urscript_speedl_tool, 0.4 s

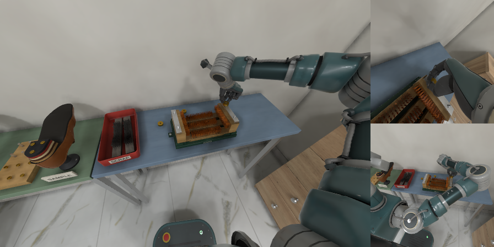R 190 377 478, -3 100 2, 79 1 61, 6, tips 20 41 121, 23 54 123, 7 70 126, -10 43 56, -22 42 51. Base. Camera 1298, 0 75 66, 100 0 0

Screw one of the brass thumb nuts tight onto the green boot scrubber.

speedl(in_tool([0.000, 0.002, 0.000, -0.01, 0.00, 2.02]), a=5)
rq_move(238)
set_thumb([-0.005, -0.032, 0.013])
set_index([0.001, 0.012, 0.004])
set_middle([0.001, 0.016, 0.008])
set_ring([0.000, 0.000, 0.000])
set_little([0.000, 0.000, 0.000])
set_base([0.001, -0.001, -0.003])
